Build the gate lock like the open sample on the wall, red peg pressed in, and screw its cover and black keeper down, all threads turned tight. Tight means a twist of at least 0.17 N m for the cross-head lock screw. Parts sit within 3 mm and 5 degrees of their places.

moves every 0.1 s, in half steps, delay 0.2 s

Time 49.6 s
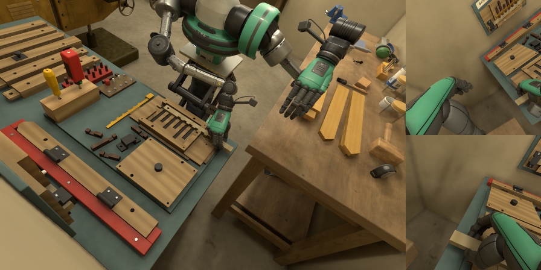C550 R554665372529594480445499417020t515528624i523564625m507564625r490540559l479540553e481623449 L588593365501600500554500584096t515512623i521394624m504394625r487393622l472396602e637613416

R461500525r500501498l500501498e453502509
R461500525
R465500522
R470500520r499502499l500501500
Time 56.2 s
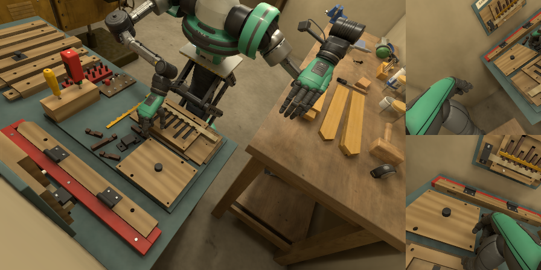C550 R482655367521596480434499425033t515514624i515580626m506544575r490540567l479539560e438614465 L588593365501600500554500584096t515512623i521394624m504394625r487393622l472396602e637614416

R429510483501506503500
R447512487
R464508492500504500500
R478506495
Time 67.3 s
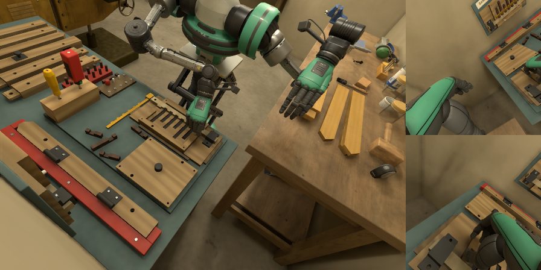C550 R525655375512599494469498405010t516529623i516565624m506543574r490540566l479539559e456611450 L587593365501600500554500584096t515512623i521394624m504394625r487393622l472396602e637613416

R414498482502466512500t500500501i500499500m500500501r500501500l500501500e441480527
R414500484502466512500t501507499i501494499m500500499e447482530
R412500483502466512500t499491502i498510503m500500501r500500501l500500501e453482530
R412500483500466511500e457482530
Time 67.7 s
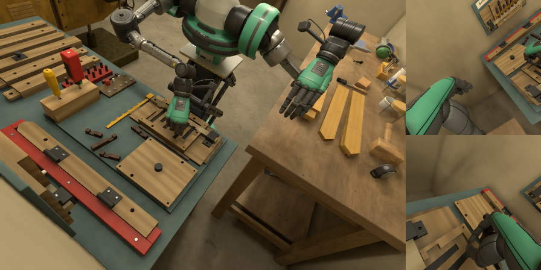C550 R506655371504600498495498400003t516533623i516559624m506544574r490541565l478539559e444607456 L588593365501600500554500584096t515512623i521394624m504394625r487393622l472396602e637614416

R414500484497466512500e463484528
R414500484497466512500
R414500482497466512500
R414500484497466512500i500501500
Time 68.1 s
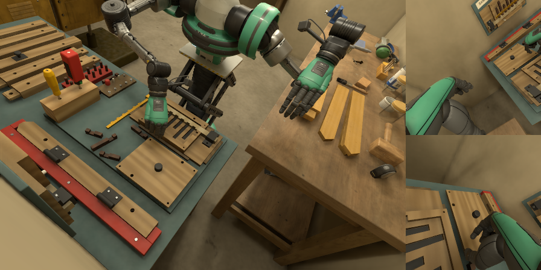C550 R487655367495600497521498402011t515528624i515565625m506544575r490541566l478539559e435604463 L588592365501600500554500584096t515512623i521394624m504394625r487393622l472396602e637613416

R414502484497464512500
R414504484495464511500
R412504483494466510500
R413510486494466510500
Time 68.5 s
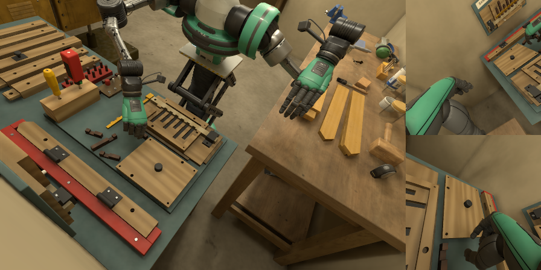C550 R467655363488599493546499411012t515528624i515566625m506544575r490541566l478539559e432602466 L588592365501600500554500584096t515512623i521394624m504394625r487393622l472396602e637613416

R415514486494466510500
R426516486494470510500
R439518490494474508500
R457514493496480505500
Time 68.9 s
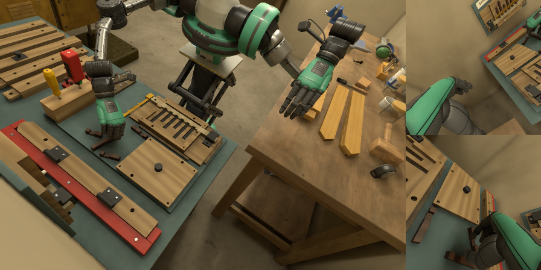C550 R449657360483597485566499424012t515528624i515566625m506544575r490541566l478539559e432605467 L587592365501600500554500584096t515512623i521394624m504394625r487393622l472396602e637613416

R472508495497488503500
R486504498
R496500498499498502500
hold
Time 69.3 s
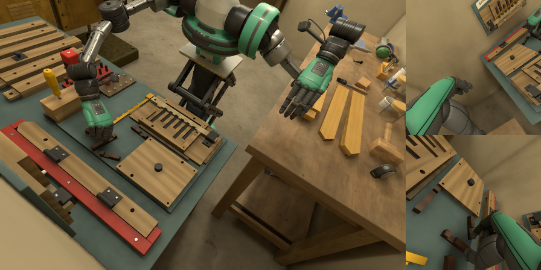C550 R442660359483597481573499431012t515528624i515566625m506544575r490541566l478539559e434606465 L588592365501600500554500584096t515512623i521394624m504394625r487393622l472396602e637613416

hold
hold
hold
R499512502
R499526502498500499500
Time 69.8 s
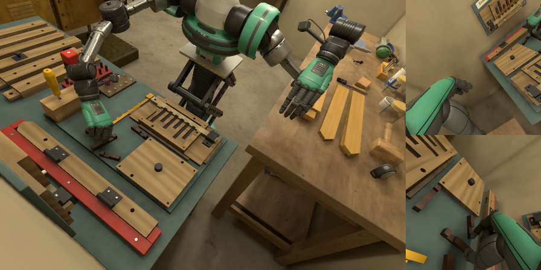C550 R442660359482597481573500432012t515528624i515566625m506544575r490541566l478539559e434606465 L588592365501600500554500584096t515512623i521394624m504394625r487393622l472396602e637613416

R501532503
R502528501
R500520500
R498510499
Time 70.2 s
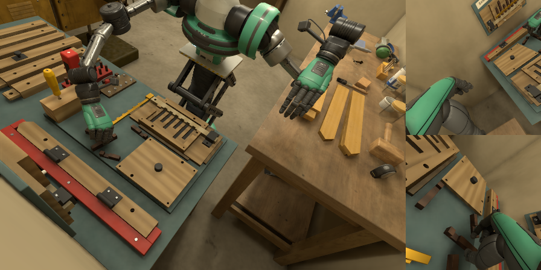C550 R442666359483596480573499432012t515528624i515566625m506544575r490541566l478539559e435609465 L588592365501600500554500584096t515512623i521394624m504394625r487393622l472396602e637613416

hold
hold
hold
Rt500504500i500496500
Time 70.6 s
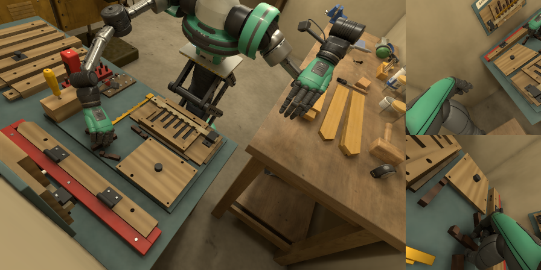C550 R442667359483596480573499432012t515528624i515566625m506544575r490541566l478539559e436610465 L588592365501600500554500584096t515512623i521394624m504394625r487393622l472396602e637613416

hold
Rt500504500i500496500
Rt500503500i500496500
Rt500503500i500496500
Rt500503500i500496500
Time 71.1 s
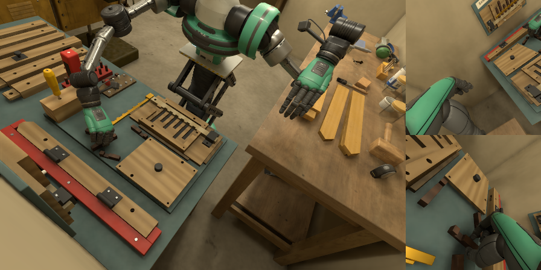C550 R442667359483596480573499432005t515532624i515561625m506544575r490541566l478539559e436610465 L588592365501600500554500584096t515512623i521394624m504394625r487393622l472396602e637613416

Rt500501500i500499500
Rt501505498i501495498m500500498r500500499l501500499
Rt501509497i502491496m500500497r500500497l501500497
Rt501510497i502489496m500500497
Rt501510497m500500497r500500497l501500497
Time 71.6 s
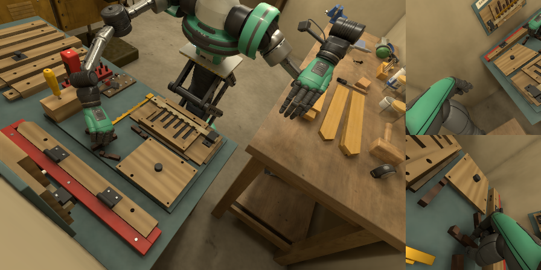C550 R442667359483596480573499432003t515534624i516559625m506544573r490540565l479539558e436610465 L588592365501600500554500584096t515512623i521394624m504394625r487393622l472396602e637613416

Ri501491497m500500497r500500497
Rm500500497l501501498
Rm500500497r500500497l500500498
hold
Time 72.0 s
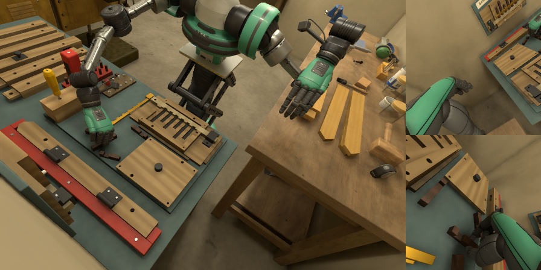C550 R442667359483596480573499432002t515534624i516558625m506544570r490540561l479539555e436610465 L588592365501600500554500584096t515512623i521394624m504394625r487393622l472396602e637613416

Rm500500497r500501497l500500498
R502496501
R502488501m500500497r500501498l500501498e493488501
R499480502
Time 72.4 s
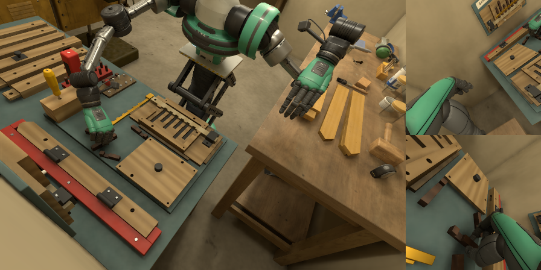C550 R442667359483596480573499432002t515534624i516558625m507544566r490541558l479540553e435610465 L588592365501600500554500584096t515512623i521394624m504394625r487393622l472396602e637613416

R497472501
R500470500m500501498r499501499l500501499
R501468498
R500476500
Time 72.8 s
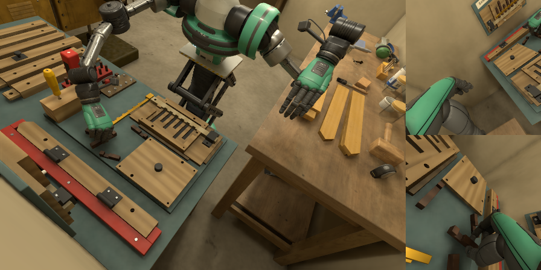C550 R442662359483596480573499432002t515534624i516558625m507544564r490542557l478541551e434607466 L588592365501600500554500584096t515512623i521394624m504394625r487393622l472396602e637613416

hold
hold
hold
R521494507
R545488512500498500500
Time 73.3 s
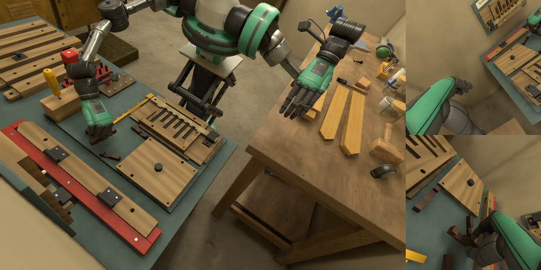C550 R442659359483596480573499432003t515534624i516558625m507545562r490542556l478541551e433606466 L588592365501600500554500584096t515512623i521394624m504394625r487393622l472396602e637613416

R566484519502494501500
R583484526502494501500
R589490530500494500500e489492511
R591494531500494500500e493492506
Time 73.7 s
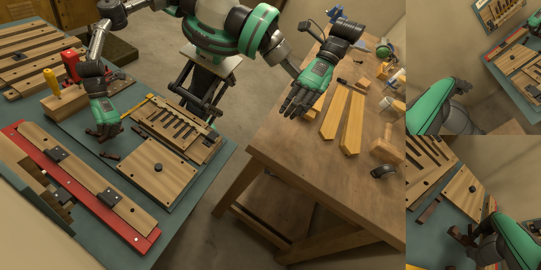C550 R453656362483596480575500434003t515534624i516558625m507545562r490542556l478541551e431605468 L588592365501600500554500584096t515512623i521394624m504394625r487393622l472396602e637613416

R589496530501494498500e497496501
R589500530501494498500
R590500529500492500500
R592498529500492500500
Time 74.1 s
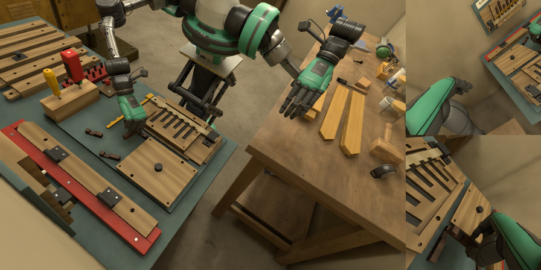C550 R473656368484597479578500437003t515534624i516558625m507545562r490542556l478541551e430604469 L588593365501600500554500584096t515512623i521394624m504394625r487393622l472396602e637613416

R591500531501494498500
R589500530501494498500
R585498529503494499500
R581498525503494499500e523496475
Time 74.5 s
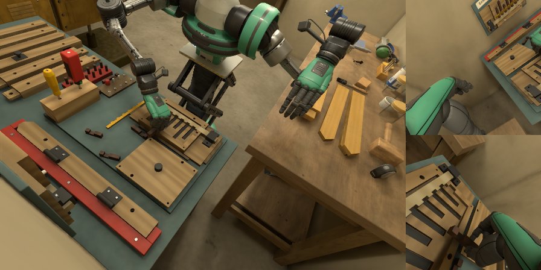C550 R493656375485597479581499441003t515534624i516558625m507545562r490542556l478541551e433605466 L588592365501600500554500584096t515512623i521394624m504394625r487393622l472396602e637613416

R566500519503496499500
R548502514503496499500
R527510509503498499500
R507512503
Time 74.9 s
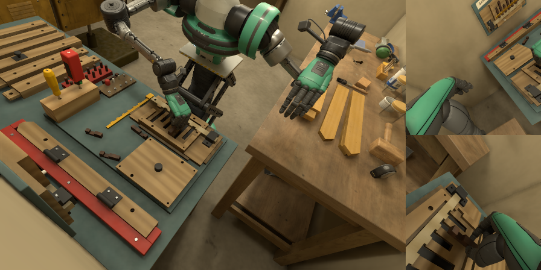C550 R509656380486597480583500444003t515534624i516558625m507545562r490542556l478541551e437605462 L588592365501600500554500584096t515512623i521394624m504394625r487393622l472396602e637613416

R500508500
hold
hold
hold
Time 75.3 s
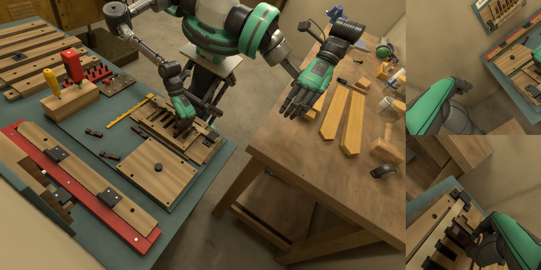C550 R511658380487597481583500445003t515534624i516558625m507545562r490542556l478541551e438606461 L588592365501600500554500584096t515512623i521394624m504394625r487393622l472396602e637613416

hold
R500504500498500499500
R499510502
R499512502498500499500
R500510500
R500510500
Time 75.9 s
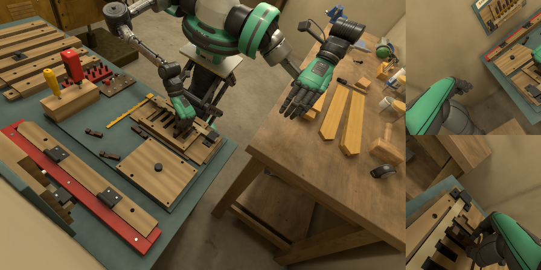C550 R511659380487597480583499445003t515534624i516558625m507545562r490542556l478541551e438607462 L588592365501600500554500584096t515512623i521394624m504394625r487393622l472396602e637613416

R501510503
R501512503
R501510503
R501508503
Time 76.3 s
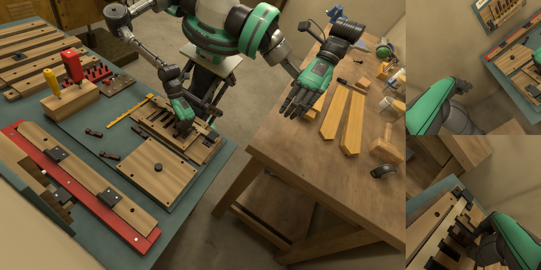C550 R511661380487597479583499445003t515534624i516558625m507545562r490542556l478541551e438608462 L588592365501600500554500584096t515512623i521394624m504394625r487393622l472396602e637613416

R502504505
hold
hold
hold
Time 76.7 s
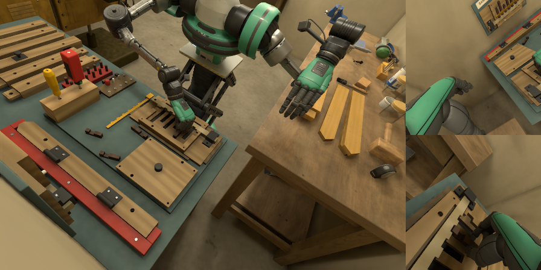C550 R512663381487597479583499444003t515534624i516558625m507545562r490542556l478541551e438609462 L588592365501600500554500584096t515512623i521394624m504394625r487393622l472396602e637613416

hold
Rt501508498i501493498r500501500
Rt500503499i500498499
Rt500499500i500501500r500499500
Rt500498500i500501500r500499500
Rt500498500i500501500
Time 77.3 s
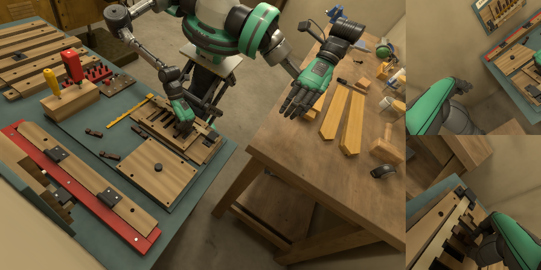C550 R512663381487597479583499445004t515534624i516559625m507545562r490543556l478541551e438609462 L588592365501600500554500584096t515512623i521394624m504394625r487393622l472396602e637613416

Rt501498500i500502500
R500500500t501497500i500503500
Rt500498500
Rt500499500
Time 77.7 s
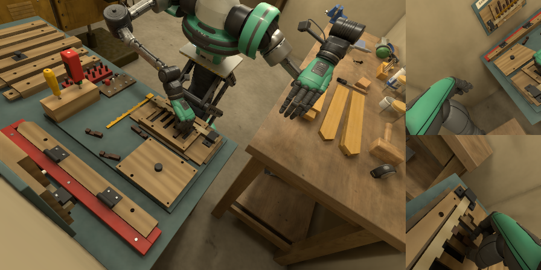C550 R512663381487597479583499445008t515530624i516562625m507545562r490542556l478541551e438609462 L588592365501600500554500584096t515512623i521394624m504394625r487393622l472396602e637613416

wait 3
R500498500
R500484500i499501500
R498468499500502500500m500500502r500500501l500499501
R484464498501508498500t500499500i500502500r500498503l500499503
R466466494501514498500i500502500m500499507r500499506l501498506
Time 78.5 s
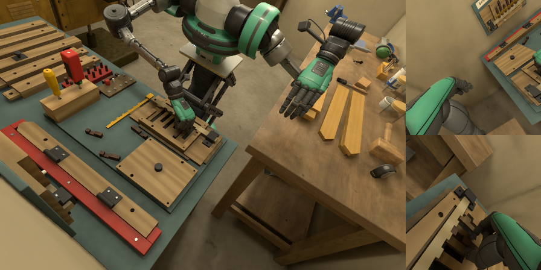C550 R512661381487597479583499444010t515530624i515563625m507545562r490542556l478541551e438608462 L588593365501600500554500584096t515512623i521394624m504394625r487393622l472396602e637613416

R446478490503524497500m500497506l501499505
R432490487505530498500m500499506r500500503
R422496485506534496500t500499500m499500505r500500502l500500502e476490522
R420498484504536495500m499501504r500500502
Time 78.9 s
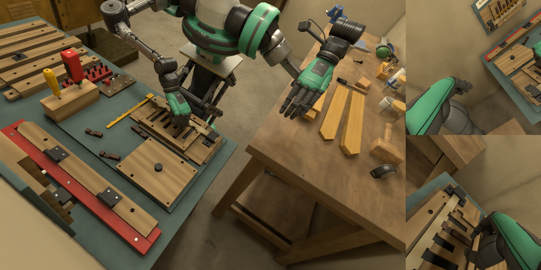C550 R503655380486598483575499433010t515529624i515566625m507543569r490540562l479539556e433606466 L588592365501600500554500584096t515512623i521394624m504394625r487393622l472396602e637613416

R420498484504536495500r500500502l500500502
R421498487505536493500r500500502
R419500486502536494500r500500502
R420500484502536494500m500500501l501500501
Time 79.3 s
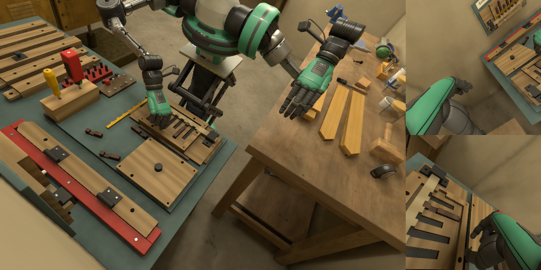C550 R485654377487599490554499416012t515528624i515566625m506543573r490540565l478539559e429605471 L588592365501600500554500584096t515512623i521394624m504394625r487393622l472396602e637613416

R420500484503536493500
R419498486502536494500
R419500486502536494500e491492511
R419502486502536494500
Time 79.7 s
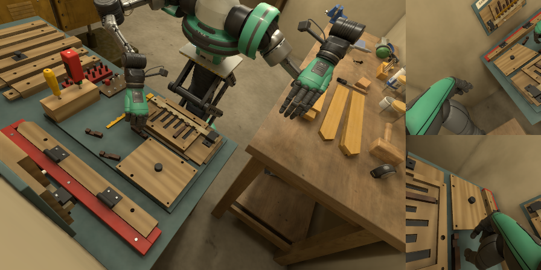C550 R467655374490599495529498404012t515528624i515566625m506543574r490540566l479539560e426605475 L588592365501600500554500584096t515512623i521394624m504394625r487393622l472396602e637613416

R422502485500536494500
R426506486500534494500
R431508489500530494500
R439512490500526496500
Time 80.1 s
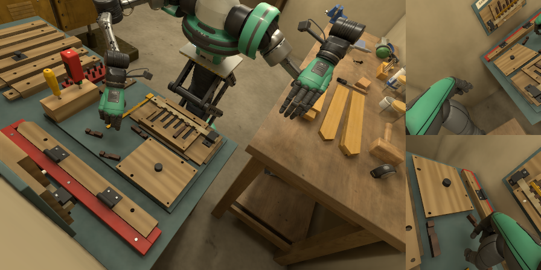C550 R450655371495600498502499400012t515528624i515566625m506543574r490540566l479539560e425604476 L588592365501600500554500584096t515512623i521394624m504394625r487393622l472396602e637613416

R449514492499524497500
R459516494499520497500
R468512493499514497500
R476508494499510497500
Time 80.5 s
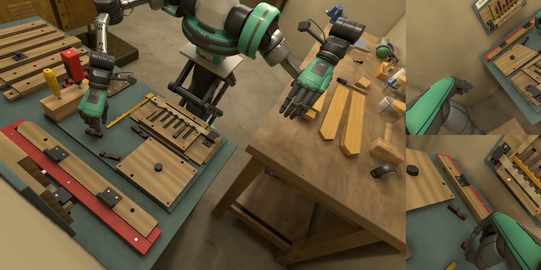C550 R438658369499600499482499402012t515528624i515566625m506543574r490540566l479539560e426606477 L588592365501600500554500584096t515512623i521394624m504394625r487393622l472396602e637613416

R487504499500506500500
R496502500
R500500500
R500500500500500500500
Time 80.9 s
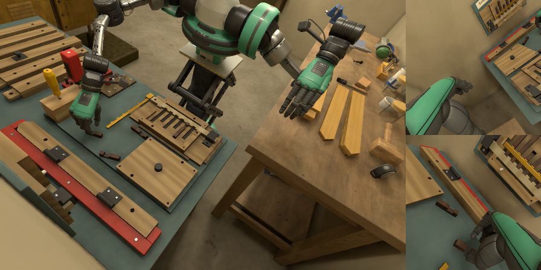C550 R433660368500600499476499403012t515528624i515566625m506543574r490540566l479539560e426606476 L588592365501600500554500584096t515512623i521394624m504394625r487393622l472396602e637613416

R500502500
R502512501
R502524501498500499500
R502530501
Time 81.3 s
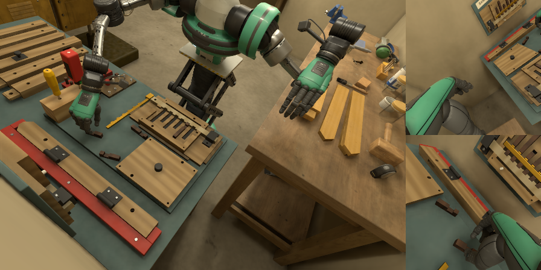C550 R433661368500600499476499403012t515528624i515566625m506543574r490540566l479539560e426607476 L588592365501600500554500584096t515512623i521394624m504394625r487393622l472396602e637613416

R501528503
R499520502e501502498
R500512500
hold
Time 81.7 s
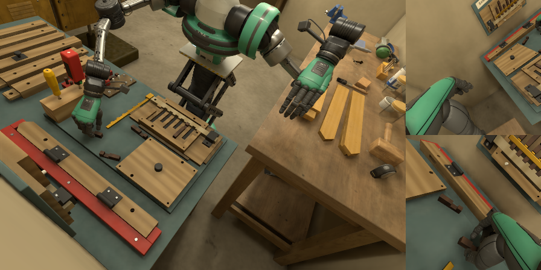C550 R433667368500600498476499403012t515528624i515566625m506543574r490540566l479539560e427609476 L588593365501600500554500584096t515512623i521394624m504394625r487393622l472396602e637613416

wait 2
Rt500503500i500496500
hold
Ri500496500
Rt500503500i500496500
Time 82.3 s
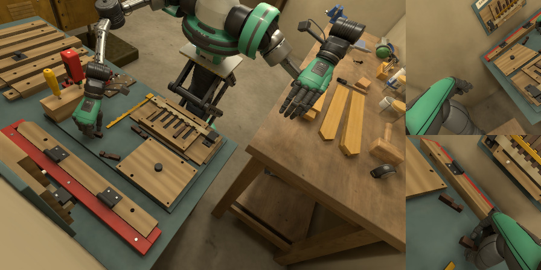C550 R434667368500600498476498403009t515529624i515564625m506543574r490540566l479539560e427609476 L588592365501600500554500584096t515512623i521394624m504394625r487393622l472396602e637613416

Ri500496500
Rt500503500i501496500
Ri501495500
Ri500497499m500500499
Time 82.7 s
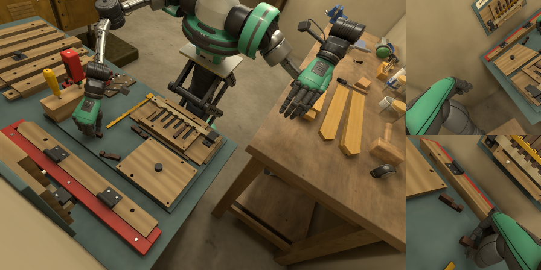C550 R434667368500600498476498403004t515532624i516560625m506543574r490540566l479539560e427609476 L588592365501600500554500584096t515512623i521394624m504394625r487393622l472396602e637613416

Rt501506498i501493497m500500497r500500498l500500498
Rt501510497i502490496r500500497
Rm500500497r500500497l501500497
Rt501511497i501491497m500500497r500500497
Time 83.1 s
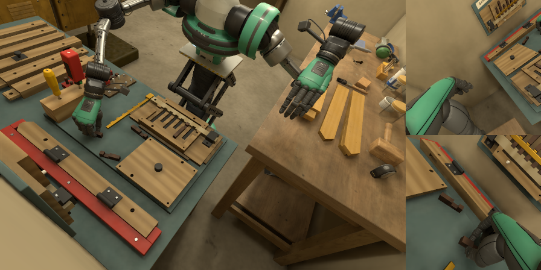C550 R433667368500600498476498403003t515533624i516558625m506544573r490540565l479539559e427609476 L588592365501600500554500584096t515512623i521394624m504394625r487393622l472396602e637613416

Rm500500497r500500497l501500497
Rm500500497r500500497
hold
Rt501510497m500500497r500501497l500500498
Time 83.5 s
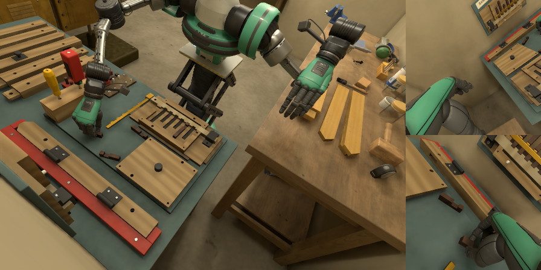C550 R433667368500600498476498403002t515534624i516558625m506544568r490540560l479539555e427609476 L588592365501600500554500584096t515512623i521394624m504394625r487393622l472396602e637613416

R500496500
R500488500m500500497r500501497l500501498
R499480502
R499472502m500501498r499501498l500501499
